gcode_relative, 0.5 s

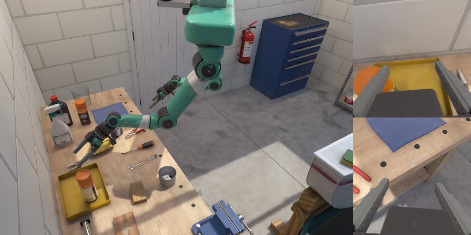R 352 -198 98, 66 0 -75, 0 -100 0, 80. L 535 431 206, 62 49 -61, 61 -79 0, 80. Base. Camera -34 1109 1038, 13 -78 -62, -99 -17 0

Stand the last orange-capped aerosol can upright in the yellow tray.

M100 (base) 44.9 -66.6 -3.5
